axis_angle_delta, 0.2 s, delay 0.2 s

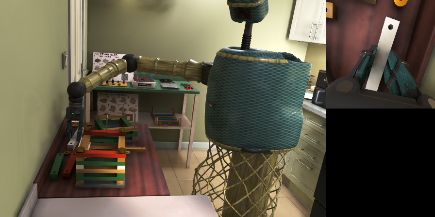R 829 -228 41, 6 17 -98, 94 -33 0, 27. Base. Camera 990 1165 626, -40 -87 -29, -92 39 9

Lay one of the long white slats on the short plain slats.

position: -0.5 -0.1 2.1; rotation: 0.07 0.04 1.00 0.7; gripper: 0.0
base: 0.0 0.0 0.0
